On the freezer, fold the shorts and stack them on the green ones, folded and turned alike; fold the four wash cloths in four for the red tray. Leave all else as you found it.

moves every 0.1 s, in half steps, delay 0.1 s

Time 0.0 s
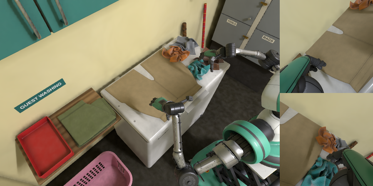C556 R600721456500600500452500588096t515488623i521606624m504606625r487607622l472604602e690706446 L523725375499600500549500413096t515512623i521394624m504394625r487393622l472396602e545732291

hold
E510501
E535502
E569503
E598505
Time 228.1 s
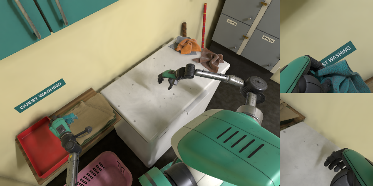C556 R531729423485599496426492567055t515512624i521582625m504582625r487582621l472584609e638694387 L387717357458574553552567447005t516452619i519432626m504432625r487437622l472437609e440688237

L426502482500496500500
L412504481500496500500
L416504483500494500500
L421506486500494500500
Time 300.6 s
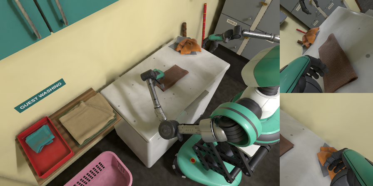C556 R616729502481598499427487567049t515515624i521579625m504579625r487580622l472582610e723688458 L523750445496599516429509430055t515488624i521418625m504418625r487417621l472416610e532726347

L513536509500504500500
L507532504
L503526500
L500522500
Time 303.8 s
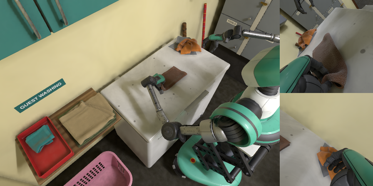C556 R616729502481598499427487567049t515515624i521579625m504579625r487580622l472582610e723688458 L526762446502598521428516433000t516454620i520438625m504440624r487443622l472441609e535730346

Lt505470482m501511496r500502500
Li499525489m501512495
Ll501501500
Lt503469481
Li490523490r500501500l500502500
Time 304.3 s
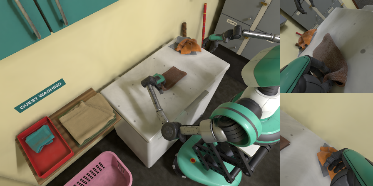C556 R616729502481598499427487567049t515515624i521579625m504579625r487580622l472582610e723688458 L526762446502598521428516433000t522454621i530440625m505444623r487445622l472443609e535730346

Lt499469481i489523491m500507497
Li488522491r500501500
Lt499468480m500507497r500501500
Li488523490m500507497r500502500l500501500
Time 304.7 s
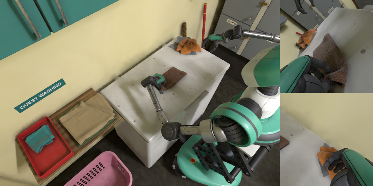C556 R616729502481598499427487567049t515515624i521579625m504579625r487580622l472582610e723688458 L526762446502598521428516433000t521454621i531440626m504446623r487446622l472444609e535730346

L499504502500500500500i489524490
Lt501468480i490525489m501508497
Li491526489
L500500500l500501500
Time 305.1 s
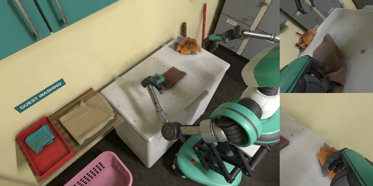C556 R616729502481598499427487567049t515515624i521579625m504579625r487580622l472582610e723688458 L526762446502598521428516433000t520453621i528439626m504446623r487447622l472445609e535730346

L505486504497500503500t502468479
L506470508495500506500i494528487r500501500
L511460512493498508500t502470482i495527489e488478511
L514460512493498508500t500477487i495523491m501505498
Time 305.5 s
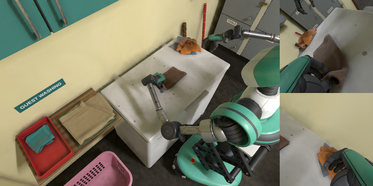C556 R615729502481598499427487567049t514515624i521579625m504579625r487580622l472582610e723688458 L527758447500598518428512432000t519453621i525438627m504446623r487448622l472446609e534728348

L514462512495498506500t499484492i495518493m501503499
L517464514493500508500t499488494i496517494
L518466516493498508500
L520466517492498509500m500502499
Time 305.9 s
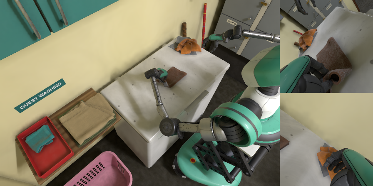C556 R615729502481598499427487567049t514515624i521579625m504579625r487580622l472582610e723688458 L530750450494599513428505431000t519453622i522437627m504446623r487448622l472446609e533724352

L523466520491498508500
L526466522491498508500
L526472522492498509500
L527474524491500511500
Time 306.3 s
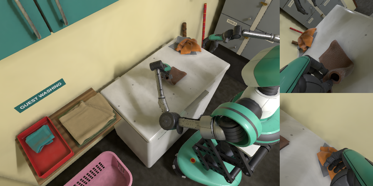C556 R615729502481598499427487567049t515515624i521579625m504579625r487580622l472582610e723688458 L534743454488599507429496430000t519454622i522438627m503447623r487448622l472446609e533720359

L529480525491500511500
L529486525492498509500
L529496525492498509500
L529500525491498511500t498487494
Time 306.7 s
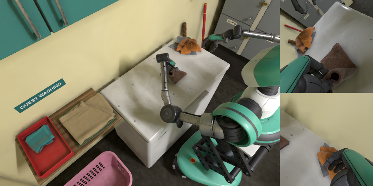C556 R615729502481598499427487567049t514515624i521579625m504579625r487580622l472582610e723688458 L540740459481598500430486430000t519454622i522438627m503447623r487448622l472446609e536716367

L530502526491498511500
L533506526491498511500
L533508526491498511500
L530508526491498511500
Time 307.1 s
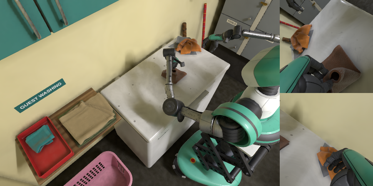C556 R615729502481598499427487567049t514515624i521579625m504579625r487580622l472582610e723688458 L546741465474596492433476430000t519454622i522438627m503447623r487448622l472446609e540712375

L529510525491498511500
L529512525491498511500
L527514524492498509500
L526516522492498509500
